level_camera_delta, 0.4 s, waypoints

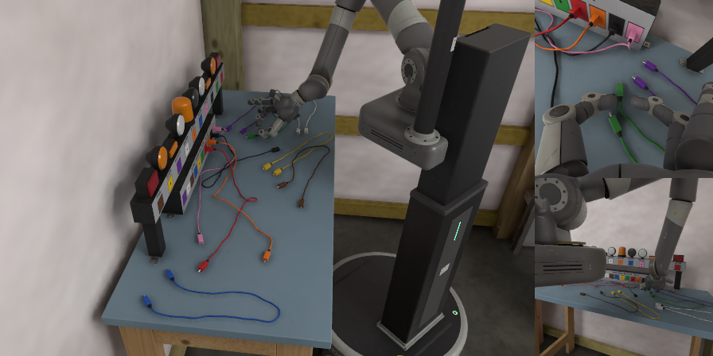R -36 889 1504, -77 63 -3, -17 -16 97, 21, tips 0 -23 158, 30 124 157, 0 21 160, -30 125 157. Base. Camera 1778, 0 60 80, 100 0 0

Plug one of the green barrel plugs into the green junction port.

R485528499499499500501t500499500m500500500r500500500 B500500500
